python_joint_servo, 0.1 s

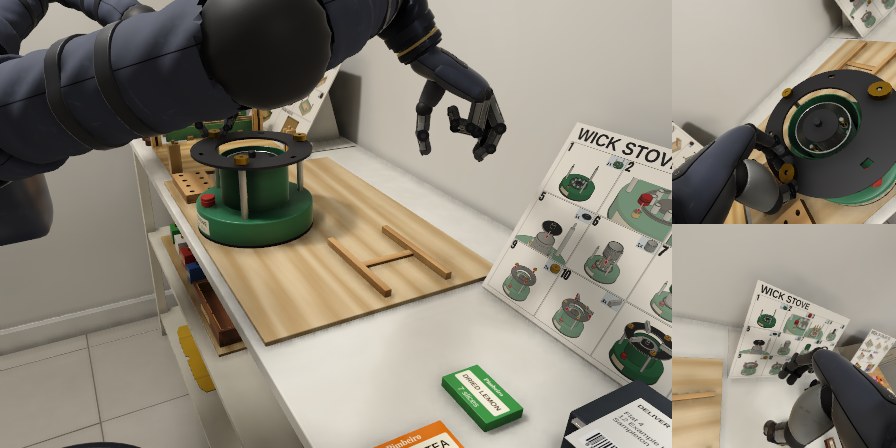R joints 117 50 -106 93 71 -87 80, 610 -329 261, 0 1 -100, 77 -64 0, 56, tips 15 11 124, 24 82 125, 6 82 126, -10 40 66, -21 39 60. L joints 130 56 -124 135 69 -58 71, 450 168 183, 1 -1 -100, -97 25 -1, 18, tips 16 -31 124, 24 -63 125, 7 -64 125, -9 -41 58, -21 -40 53. Torso joints 631. Base. Camera 103 -832 479, 48 76 -43, 85 -53 2
right.servo_j([2.043, 0.875, -1.855, 1.626, 1.241, -1.521, 1.404])
right.gripper.move(0.056)
right.move_thumb(0.015, 0.011, 0.124)
right.move_index(0.024, 0.082, 0.125)
right.move_middle(0.006, 0.082, 0.126)
right.move_ring(-0.010, 0.040, 0.066)
right.move_little(-0.021, 0.039, 0.060)
left.servo_j([2.262, 0.969, -2.168, 2.349, 1.204, -1.008, 1.247])
left.gripper.move(0.018)
left.move_thumb(0.016, -0.031, 0.124)
left.move_index(0.024, -0.063, 0.125)
left.move_middle(0.007, -0.064, 0.125)
left.move_ring(-0.009, -0.041, 0.058)
left.move_little(-0.021, -0.040, 0.053)
torso.move(0.631)
base.move(0.000, 0.000, 0.000)

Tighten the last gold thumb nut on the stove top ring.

right.servo_j([2.044, 0.875, -1.856, 1.628, 1.240, -1.522, 1.405])
right.move_middle(0.006, 0.082, 0.125)
left.servo_j([2.243, 1.063, -2.169, 2.276, 1.411, -0.824, 0.702])
left.gripper.move(0.003)
left.move_thumb(0.015, -0.042, 0.120)
left.move_index(0.023, -0.057, 0.123)
left.move_middle(0.005, -0.057, 0.122)
left.move_ring(-0.010, -0.041, 0.057)
left.move_little(-0.021, -0.040, 0.052)
